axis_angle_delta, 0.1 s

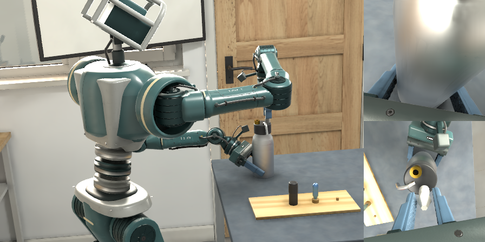R 526 -127 228, 0 0 -100, 57 82 0, 27. L 510 -122 27, 38 -78 -49, -90 -44 0, 74. Base. Camera -828 -1469 822, 56 77 -30, 79 -61 -6

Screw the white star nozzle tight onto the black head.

right position: 0.0 0.0 -0.1; rotation: 0.00 0.00 1.00 16.5; gripper: 1.2
left position: 0.0 0.0 0.0; rotation: 0.46 0.89 -0.03 0.2; gripper: 6.4
base: 0.0 0.0 0.0
